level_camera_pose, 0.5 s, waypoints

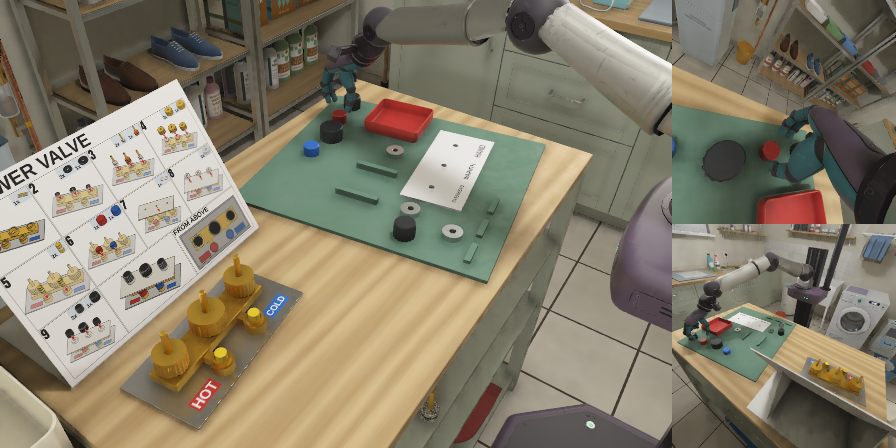R 8 658 1228, 0 100 0, -63 0 78, 46, tips 15 16 124, 24 77 125, 6 77 125, -10 40 66, -22 39 60. Base. Camera 1577, 0 64 77, 100 0 0
R502665557500600500437500578046t500500500i500500500m500500500r500500500l500500500 B500500500

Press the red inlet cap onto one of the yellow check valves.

R502671556500600500437501578046
